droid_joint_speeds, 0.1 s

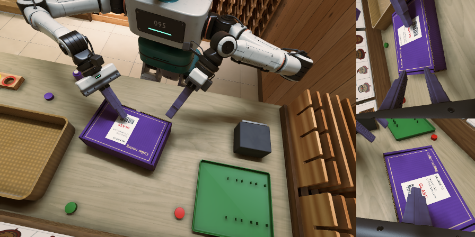R joints 98 39 -84 105 -84 57 4, 510 0 967, 29 60 -74, 90 -44 0, 0. L joints 103 66 -74 131 -95 73 -28, 463 169 1017, 60 -34 -72, -77 1 -64, 40. Torso joints 250. Base. Camera 770 248 1555, -47 -9 -88, -32 94 8

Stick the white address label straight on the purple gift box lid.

[0.08, 0.50, 0.19, 0.01, 0.43, 0.30, -0.49, 0.69, 0.22, 0.02, -0.29, 0.00, 0.01, -0.13, 0.01, 0.69, 0.010, 0.000, 0.000, 0.00]
